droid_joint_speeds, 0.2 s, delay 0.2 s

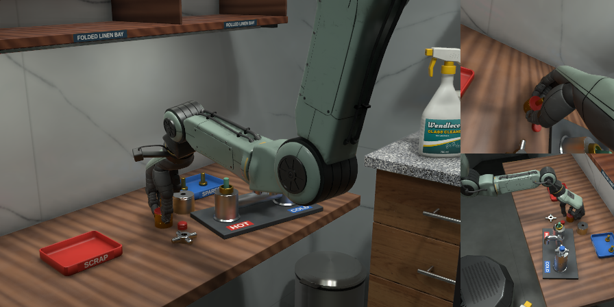R joints 22 7 91 -10 -62 17, 592 -217 35, 0 0 -100, 81 -59 0, 35, tips 22 27 149, 30 81 150, 7 81 150, -13 52 67. Torso joints 738. Camera -122 720 517, 48 -83 -29, -87 -49 -1

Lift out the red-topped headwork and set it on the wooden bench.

[0.00, 0.01, 0.20, 0.02, -0.21, -0.04, 0.57, -0.008, -0.032, -0.005, 0.000, 0.040, -0.005, 0.000, 0.044, -0.007, 0.000, -0.015, 0.039, 0.000]
